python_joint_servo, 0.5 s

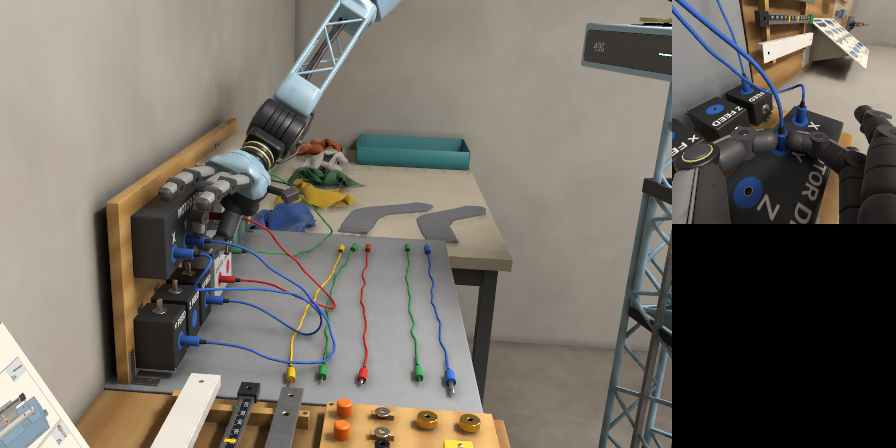R joints 37 86 46 85 57 18 -152, 893 122 181, 49 73 -48, 16 47 87, 8, tips 0 -19 158, 30 94 176, 0 12 161, -30 95 177. Torso joints 837. Base. Camera 879 1144 529, -18 -94 -30, -98 18 4
arm.servo_j([0.652, 1.499, 0.809, 1.488, 0.987, 0.313, -2.661])
arm.gripper.move(0.008)
arm.move_thumb(0.000, -0.019, 0.158)
arm.move_index(0.030, 0.094, 0.176)
arm.move_middle(0.000, 0.012, 0.161)
arm.move_ring(-0.030, 0.095, 0.177)
torso.move(0.837)
base.move(0.000, 0.000, 0.000)

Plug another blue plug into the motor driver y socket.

arm.servo_j([0.684, 1.483, 0.823, 1.547, 0.986, 0.277, -2.679])
arm.gripper.move(0.027)
arm.move_thumb(0.000, -0.029, 0.158)
arm.move_index(0.030, 0.111, 0.167)
arm.move_middle(0.000, 0.022, 0.161)
arm.move_ring(-0.030, 0.112, 0.168)
